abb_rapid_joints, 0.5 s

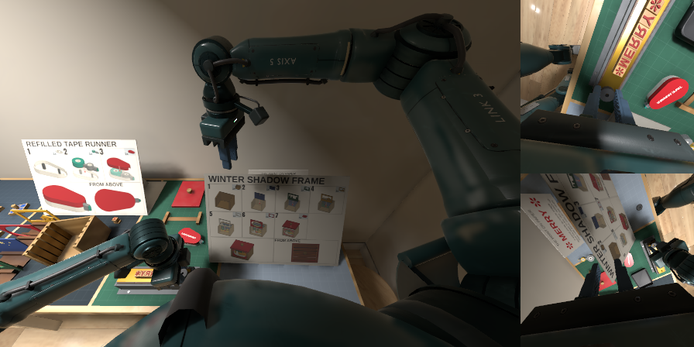R joints 111 22 -100 93 -70 87 13, 452 -51 341, 0 0 -100, -83 56 0, 26. L joints 48 42 -79 119 55 -89 158, 333 140 68, 0 0 -100, 100 -9 0, 24. Torso joints 496. Base. Head -17 43. Camera 109 -24 609, 70 -21 -68, -29 -96 0
T_ROB_R: MoveAbsJ [111.4,21.6,-99.8,92.7,-70.2,87.3,13.0], vmax, fine, tool0;
T_ROB_R: g_MoveTo 26.1;
T_ROB_L: MoveAbsJ [48.3,42.4,-78.7,119.1,55.1,-88.9,158.5], vmax, fine, tool0;
T_ROB_L: g_MoveTo 24.1;
Set_torso [495.6];
Set_base [0.0,0.0,0.0];
Set_head [-16.9,43.0];

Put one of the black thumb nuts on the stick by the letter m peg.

T_ROB_L: MoveAbsJ [47.9,42.3,-78.8,118.4,54.8,-88.3,158.0], vmax, fine, tool0;
T_ROB_L: g_MoveTo 14.3;
Set_base [0.0,-0.1,0.0];
